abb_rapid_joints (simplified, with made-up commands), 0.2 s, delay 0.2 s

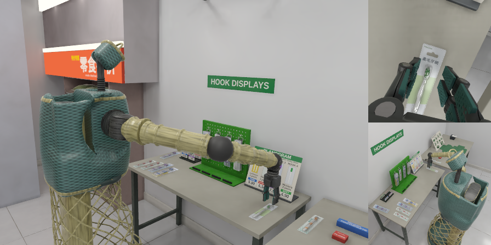R joints 83 66 77 75 92 70 2, 764 -657 57, 1 0 -100, 10 -99 0, 46. Torso joints 696. Base. Camera -499 -1481 798, 59 78 -21, 80 -60 2
MoveAbsJ [83.3,66.4,76.8,74.8,92.2,70.2,2.4], v10, fine, tool0;
g_MoveTo 45.7;
Set_torso [695.5];
Set_base [0.0,0.0,0.0];

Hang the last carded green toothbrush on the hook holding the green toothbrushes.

MoveAbsJ [82.0,67.0,75.9,75.8,91.9,68.1,3.0], v100, fine, tool0;
g_MoveTo 29.7;
